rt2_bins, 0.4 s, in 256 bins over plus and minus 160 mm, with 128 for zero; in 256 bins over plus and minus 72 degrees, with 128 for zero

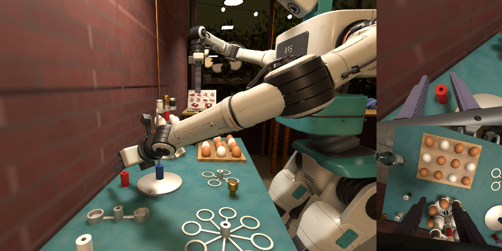R 441 -280 308, 0 -1 -100, 0 100 -1, 56. L 705 82 74, 64 -59 -50, -68 -73 0, 47. Base. Camera 483 698 339, 1 -98 -21, -100 0 -1

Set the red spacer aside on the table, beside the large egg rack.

0 128 128 128 128 128 128 143 128 127 121 128 128 128 161 128 128 128
